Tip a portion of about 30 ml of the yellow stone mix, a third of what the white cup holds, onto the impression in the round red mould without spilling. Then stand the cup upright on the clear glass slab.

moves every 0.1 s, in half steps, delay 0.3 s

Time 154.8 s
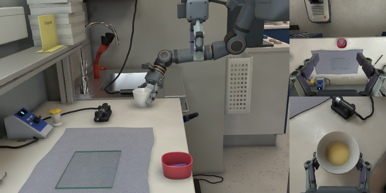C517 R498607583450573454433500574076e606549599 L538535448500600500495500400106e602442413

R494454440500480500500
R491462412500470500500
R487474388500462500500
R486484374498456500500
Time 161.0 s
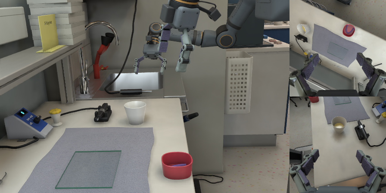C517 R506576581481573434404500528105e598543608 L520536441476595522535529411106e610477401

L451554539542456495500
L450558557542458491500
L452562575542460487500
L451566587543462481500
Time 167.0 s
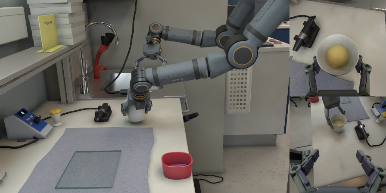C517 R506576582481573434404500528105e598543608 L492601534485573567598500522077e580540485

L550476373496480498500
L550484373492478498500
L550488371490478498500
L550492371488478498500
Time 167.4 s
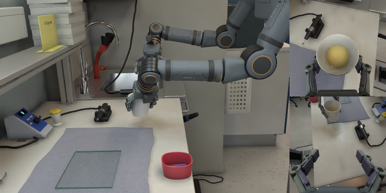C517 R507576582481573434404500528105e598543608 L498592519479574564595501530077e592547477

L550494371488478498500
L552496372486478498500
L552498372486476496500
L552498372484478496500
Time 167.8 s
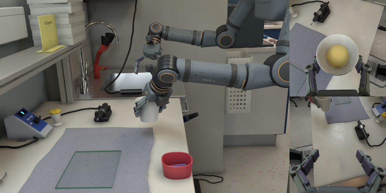C517 R506576581481573434404500528105e598543608 L506590497472577557591502542076e604550461

L550498371484478494500
L550498373482478493500
L550498373482476493500
L552498374480476491500
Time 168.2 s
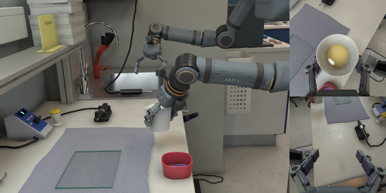C517 R506576581481573434404500528105e598543608 L515590475466582547584504554076e615545441

L552496374478478489500
L552494376474478485500
L548496383470480483500
L541498395467484479500
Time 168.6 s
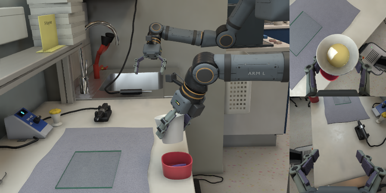C517 R506576581481573434404500528105e598543608 L523590454464587533576507564076e623531421

L532506421465490479500
L524510447467494479500
L515512472472496483500
L508506488480498487500
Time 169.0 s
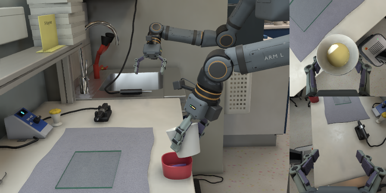C517 R506576581481573434404500528105e598543608 L531590433470594515569511572076e624511407

L504502498
hold
hold
hold
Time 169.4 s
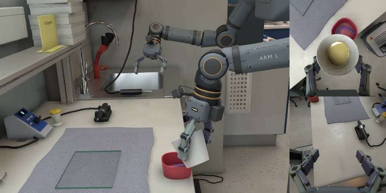C517 R506576581481573435404500528105e598543608 L533592426480598498568515572076e623518411

hold
hold
L504496504
L504496506
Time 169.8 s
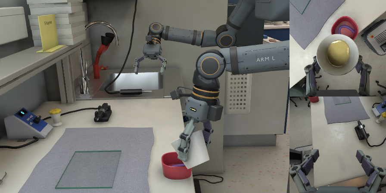C517 R506576581481573435404500528105e598543608 L533592426481598496568516571076e623521413

hold
hold
hold
hold
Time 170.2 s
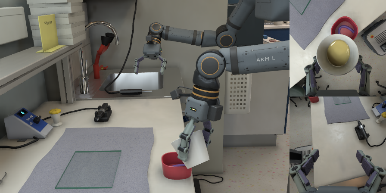C517 R506576581481573434404500528105e598543608 L533592427481598496568516571076e623521413

hold
hold
hold
hold
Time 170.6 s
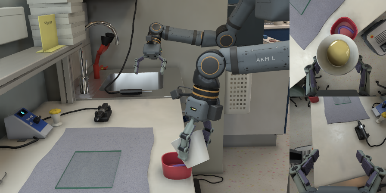C517 R506576581481573435404500528105e598543608 L534592427481598496568516571076e623521413

L502498500496500498500
L502502500492500496500
L502508500486500492500
L504512502482500487500
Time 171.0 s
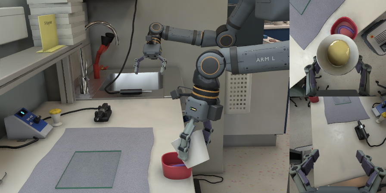C517 R506576581481573435404500528105e598543608 L534592427481598496568516571076e623521413

L504512502478500485500
L504512502478500485500
L504508502478500487500
L502504502480500489500
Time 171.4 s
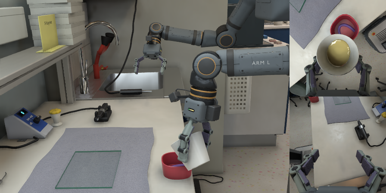C517 R506576581481573435404500528105e598543608 L534594427485598490569517570076e622528418

L502500502482500489500
L502498500484500490500
L502496500484500490500
L504496500486500490500
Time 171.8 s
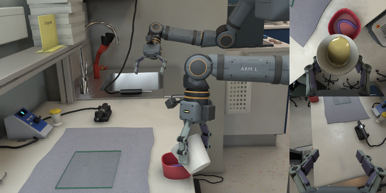C517 R506576581481573435404500528105e598543608 L534596427493598480571519568076e619538429

L502496502486500492500
L504496502490500494500
hold
hold
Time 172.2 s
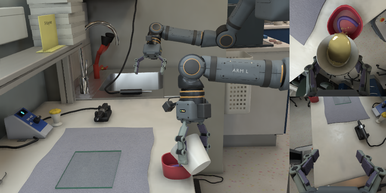C517 R506576581481573435404500528105e598543608 L534596427499595470572521566076e615543436

hold
L502498500
hold
hold
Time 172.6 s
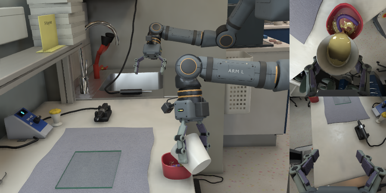C517 R506576581481573434404500528105e598543608 L534595427502594466573522565076e614544439

hold
hold
hold
hold
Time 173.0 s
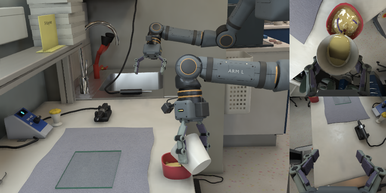C517 R506576581481573434404500528105e598543608 L534596427502594466573522565076e614544439

hold
hold
L502498500502500502500
L502498500506500504500
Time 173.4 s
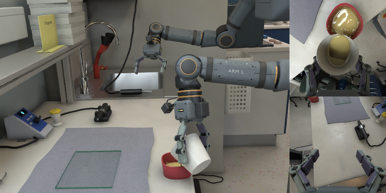C517 R506576581481573434404500528105e598543608 L534596427502594466573522565076e614544439

L502498500514500510500
L502498500522500515500
L502492500527500519500
L502488500531500521500
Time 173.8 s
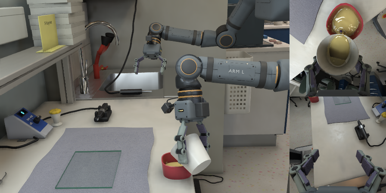C517 R506576581481573434404500528105e598543608 L534596427501594467573522565076e614544439

L502480502533500523500
L502478502531500521500
L502478504524500515500
L502484504516500508500
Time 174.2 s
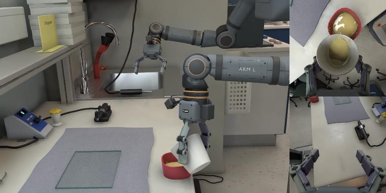C517 R506576581481573434404500528105e598543608 L534595427492598480570520568076e619537427

L502490504510500504500
L502494502
hold
hold
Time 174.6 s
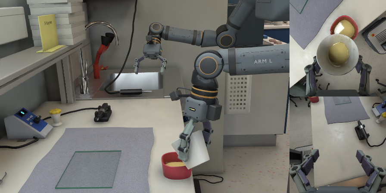C517 R507576581481573434404500528105e598543608 L534593427483598494569517571076e623524415

hold
hold
hold
L502498498
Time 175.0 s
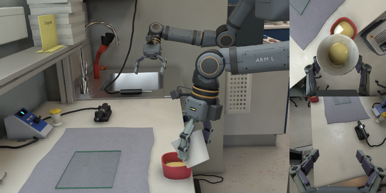C517 R506576581481573434404500528105e598543608 L533592427482598497569515571076e623522413

hold
hold
hold
L504496500
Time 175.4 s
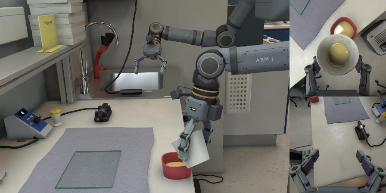C517 R506576581481573435404500528105e598543608 L534592427482598497569515571076e623522413

hold
hold
hold
hold
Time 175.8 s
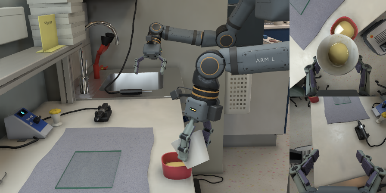C517 R506576581481573435404500528105e598543608 L533592427482598497569515571076e623521413

hold
hold
hold
hold
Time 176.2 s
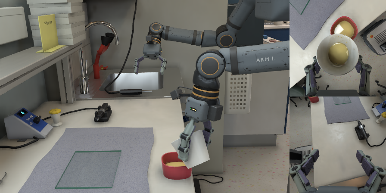C517 R506576581481573435404500528105e598543608 L534592427482598497569515571076e623521413

L502496502502498504500
L502494502506498506500
L500490502516500510500
L494486504524500515500
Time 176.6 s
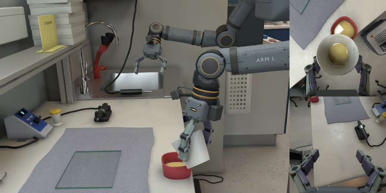C517 R506576581481573435404500528105e598543608 L534592427482598497569515571076e623521413

L484484508529498521500
L472484511533494525500
L454488515535492527500
L437494518535488527500
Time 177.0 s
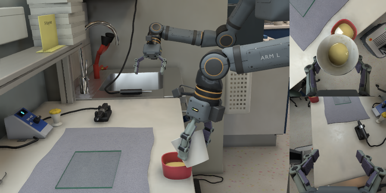C517 R506576581481573434404500528105e598543608 L533592427478598501568514572076e623514409

L417500524533482527500
L401502531529478527500
L387504537525476525500
L377504540523474523500
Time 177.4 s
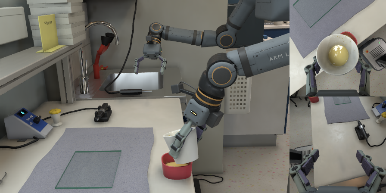C517 R506576581481573435404500528105e598543608 L526590429463591521563508577076e623509406

L371504542519472521500
L369504542515472518500
L369504542510472514500
L371506540504472508500
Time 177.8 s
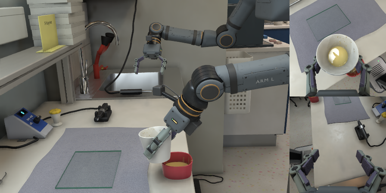C517 R506576581481573435404500528105e598543608 L508591434448580529551502586076e618529419

L377510540500472504500
L385514539500474502500
L403520533500478502500
L423524528498484500500
